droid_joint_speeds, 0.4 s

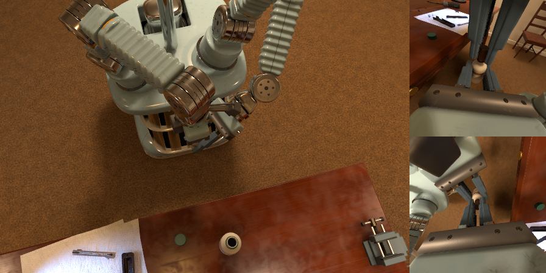R joints -45 26 -11 69 -12 96 121, 459 -20 861, 1 1 -100, 100 5 1, 13. L joints -6 6 10 123 72 37 65, 461 -23 807, 32 -88 -35, -94 -34 -1, 28. Torso joints 255. Camera 748 -67 1663, -33 8 -94, 24 97 0

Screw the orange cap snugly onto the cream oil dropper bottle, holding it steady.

[-0.09, 0.01, -0.14, 0.00, 0.04, -0.01, 0.72, 1.00, 0.00, 0.00, 0.00, 0.00, 0.00, 0.00, 0.00, 0.77, 0.000]
